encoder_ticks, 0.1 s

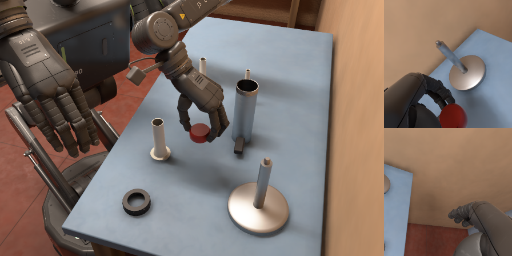R joints 142 54 -84 107 -86 97 -126, 469 -231 304, 0 0 -100, 100 0 0, 96, tips 15 -12 123, 21 106 124, 4 106 125, -13 107 122, -28 104 102. L joints 129 18 -99 108 79 -93 106, 500 24 131, 0 0 -100, -95 -32 0, 39, tips 15 -17 124, 24 -71 126, 7 -71 125, -10 -43 56, -22 -41 51. Torso joints 150. Base. Camera 885 -382 663, -52 51 -68, 71 71 -1
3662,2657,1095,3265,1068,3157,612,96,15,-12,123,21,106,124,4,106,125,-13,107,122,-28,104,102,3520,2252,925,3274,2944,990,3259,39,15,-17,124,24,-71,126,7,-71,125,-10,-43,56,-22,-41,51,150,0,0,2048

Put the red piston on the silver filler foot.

3662,2657,1095,3265,1068,3157,612,96,15,-12,123,21,106,124,4,106,125,-13,107,122,-28,104,102,3528,2259,945,3198,2949,1011,3136,25,15,-25,123,23,-67,124,7,-66,123,-11,-43,56,-22,-41,51,150,0,0,2048
